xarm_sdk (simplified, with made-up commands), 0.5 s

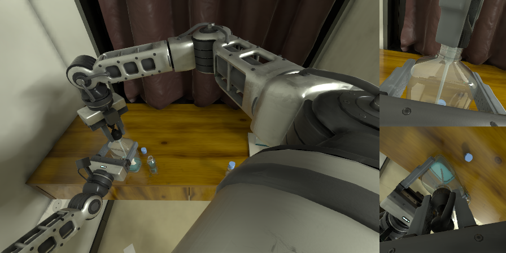R 499 -158 958, 0 0 -100, 5 -100 0, 30. L 506 -165 896, 53 -85 1, -85 -53 0, 82. Base. Head -48 45. Camera 95 -60 1338, 47 -52 -71, -74 -67 0
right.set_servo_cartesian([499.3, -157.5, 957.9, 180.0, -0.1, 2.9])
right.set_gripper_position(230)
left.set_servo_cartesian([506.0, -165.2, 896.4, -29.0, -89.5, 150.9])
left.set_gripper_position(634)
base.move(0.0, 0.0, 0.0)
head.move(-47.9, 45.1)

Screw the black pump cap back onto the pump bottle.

right.set_servo_cartesian([498.6, -160.1, 958.8, 180.1, 0.2, 2.9])
right.set_gripper_position(154)
left.set_servo_cartesian([507.4, -165.4, 896.0, -29.5, -89.9, 151.6])
left.set_gripper_position(545)
base.move(-0.3, 0.0, 0.0)
